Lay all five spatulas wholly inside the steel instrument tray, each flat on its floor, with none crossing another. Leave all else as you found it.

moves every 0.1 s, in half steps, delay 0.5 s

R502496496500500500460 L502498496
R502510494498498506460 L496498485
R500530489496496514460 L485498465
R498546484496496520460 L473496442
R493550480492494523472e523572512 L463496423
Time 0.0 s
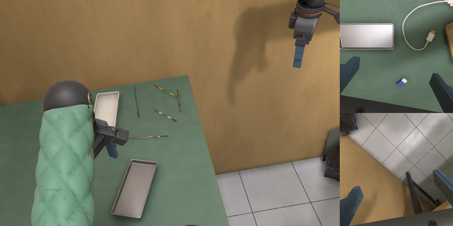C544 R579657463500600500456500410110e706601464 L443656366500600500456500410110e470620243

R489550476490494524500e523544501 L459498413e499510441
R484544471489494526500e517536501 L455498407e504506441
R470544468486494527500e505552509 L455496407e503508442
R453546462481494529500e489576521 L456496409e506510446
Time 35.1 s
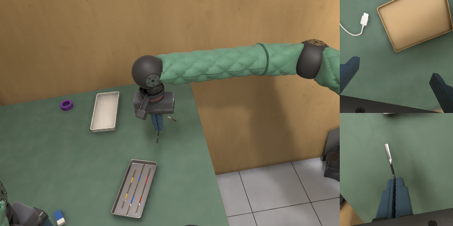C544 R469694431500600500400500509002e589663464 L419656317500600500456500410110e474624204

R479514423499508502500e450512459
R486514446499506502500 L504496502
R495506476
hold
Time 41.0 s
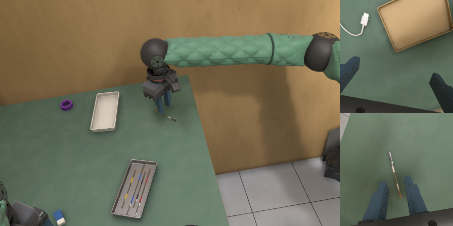C544 R473697459500600500435500424026e599661469 L419656317500600500456500410110e474624204

R503506499
hold
hold
R501498498500500500474
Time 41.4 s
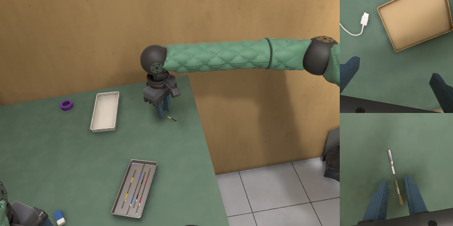C544 R472704461500600500437500423026e598663469 L419656317500600500456500410110e474624204

hold
hold
hold
hold
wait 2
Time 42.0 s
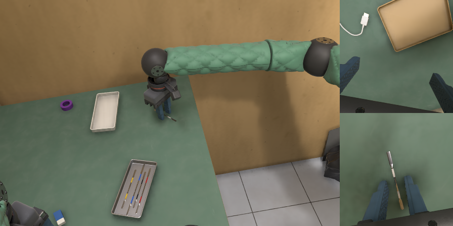C544 R472707461500600500436500423026e599665469 L419656317500600500456500410110e474624204

hold
R503470499e485490494
R500446496500502500500e479476493
R495442476502512501500
R490454452500522500500
R483464427500534500500
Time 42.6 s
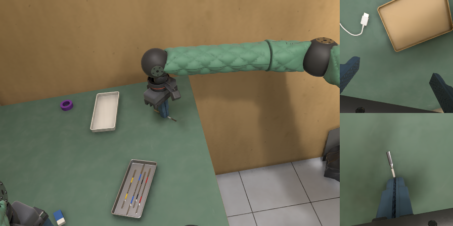C544 R472707461500600500436500423002e599665469 L419656317500600500456500410110e474624204

R480474411500544500500
R477486403500548500500
R477494401500550500500e448510469
R478498404500548500500e444506467
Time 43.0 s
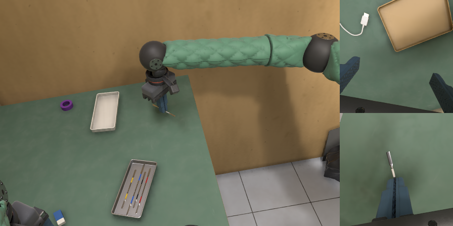C544 R472700460500600500435500424002e598661469 L419656317500600500456500410110e474624204

R479496402500548500500
R479498406500548500500
R478500404497548501500
R477506403497548501500e441520455
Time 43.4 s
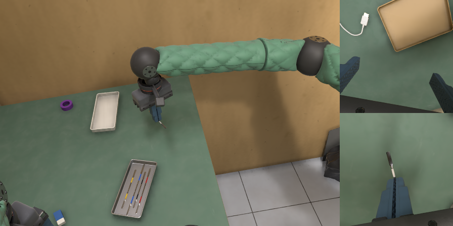C544 R468694444500600500417500445002e590661465 L419656317500600500456500410110e474624205

R479512408500546500500e447514457
R483514423500538500500
R491514450500526500500
R497506477499514502500
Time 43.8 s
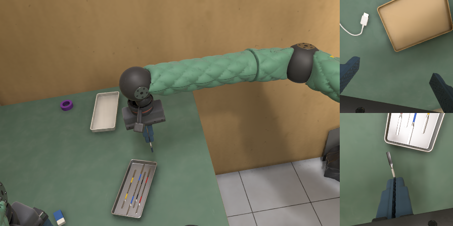C544 R462694421500600501401500483002e581662459 L419656317500600500456500410110e474624204

hold
L504496502
hold
hold
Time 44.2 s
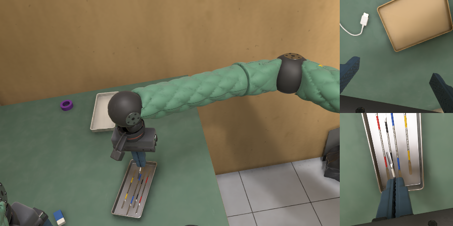C544 R457697401500600500401500516002e571665452 L419656316500600500456500410110e474624204

R502498501
hold
R503496503 L504496502
R503496503
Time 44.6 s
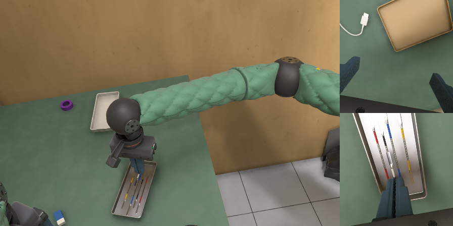C544 R457698398500600500402500522002e570666451 L419656317500600500456500410110e474624204

hold
hold
R484502476
R470506454
R470510452
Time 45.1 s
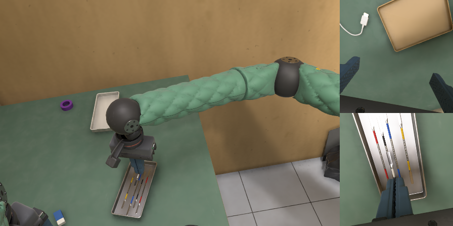C544 R457698398500600500402500522002e570666451 L419656317500600500456500410110e474624205

R484512471500500500500
R493516486
R501518498
R503516499
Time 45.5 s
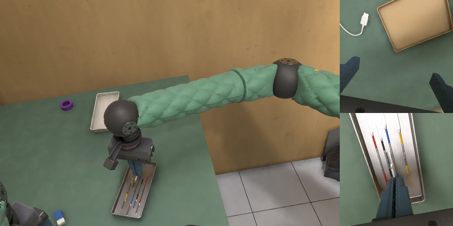C544 R454698395500600500402500522002e568666449 L419656316500600500456500410110e474624204

R503512499
R502506501
R502502501500500500510
hold
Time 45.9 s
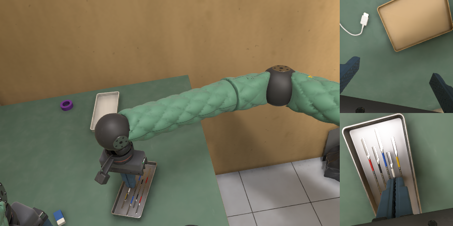C544 R450702390500600500402500522002e563668444 L419656317500600500456500410110e474624205

hold
hold
hold
hold
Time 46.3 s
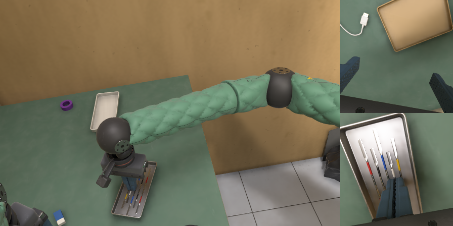C544 R450705389500600500402500522002e563670444 L419656316500600500456500410110e474624204

hold
hold
R504496502
hold
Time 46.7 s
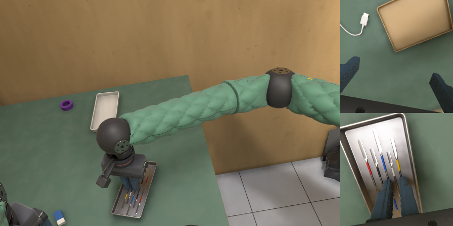C544 R450705389500600500402500522012e563670444 L419656316500600500456500410110e474624204

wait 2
R503478499e489492491
R502456494500500500540e487482490
R501434472500500500540e476472481
R501422446500500500540e466462472
R501412433500500500540e464436472
R499416436500500500528e463432469
R501444461
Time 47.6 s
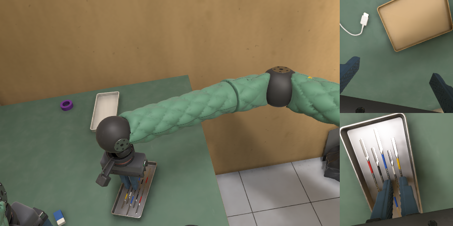C544 R450702389500600500402500522012e563669444 L419656317500600500456500410110e474624204

R503482488
hold
hold
hold
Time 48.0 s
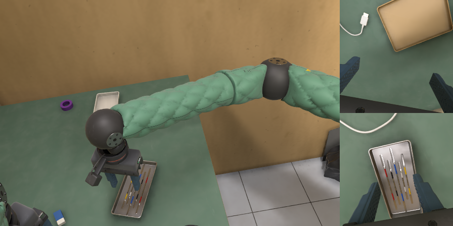C544 R450689380500600500402500522052e558658441 L419656316500600500456500410110e474624204

hold
hold
hold
hold
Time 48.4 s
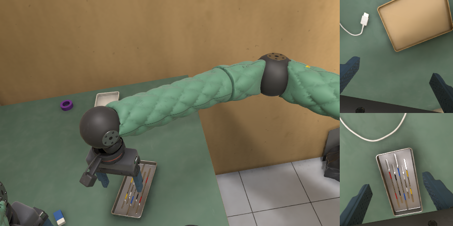C544 R450682375500600500402500522079e556653439 L419656317500600500456500410110e473624205

hold
hold
hold
hold
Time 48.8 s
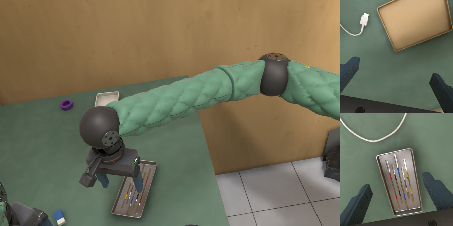C544 R450682375500600500402500522079e556653439 L419656316500600500456500410110e474624204

hold
hold
hold
hold
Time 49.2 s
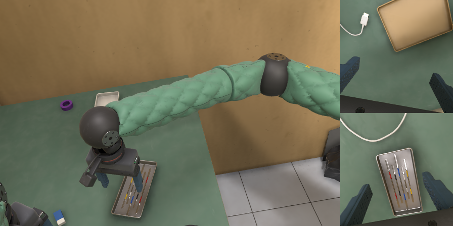C544 R450682375500600500402500522079e556653439 L419656316500600500456500410110e474624205

hold
hold
